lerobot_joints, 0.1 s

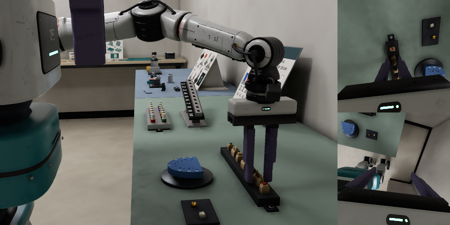R joints 156 68 -102 124 -40 115 -115, 231 -286 323, 0 0 -100, 0 -100 0, 128. L joints 100 -5 -117 53 -65 75 -42, 548 -22 35, 0 0 -100, -100 8 0, 30. Torso joints 355. Base. Camera 246 -646 336, 17 96 -23, 98 -18 -2
{"right_j1.pos": 155.7, "right_j2.pos": 68.2, "right_j3.pos": -101.8, "right_j4.pos": 124.1, "right_j5.pos": -39.5, "right_j6.pos": 115.1, "right_j7.pos": -114.6, "right_grip.pos": 100, "left_j1.pos": 100.1, "left_j2.pos": -4.8, "left_j3.pos": -116.8, "left_j4.pos": 53.2, "left_j5.pos": -64.7, "left_j6.pos": 74.8, "left_j7.pos": -42.3, "left_grip.pos": 23, "t1.pos": 355.2, "forward.pos": 0.0, "left.pos": 0.0, "turn_left.pos": 0.0}

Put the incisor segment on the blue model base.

{"right_j1.pos": 155.7, "right_j2.pos": 68.2, "right_j3.pos": -101.8, "right_j4.pos": 124.1, "right_j5.pos": -39.5, "right_j6.pos": 115.1, "right_j7.pos": -114.6, "right_grip.pos": 100, "left_j1.pos": 99.9, "left_j2.pos": -4.9, "left_j3.pos": -116.9, "left_j4.pos": 53.2, "left_j5.pos": -64.8, "left_j6.pos": 74.6, "left_j7.pos": -42.3, "left_grip.pos": 7, "t1.pos": 355.2, "forward.pos": 0.0, "left.pos": 0.0, "turn_left.pos": 0.0}
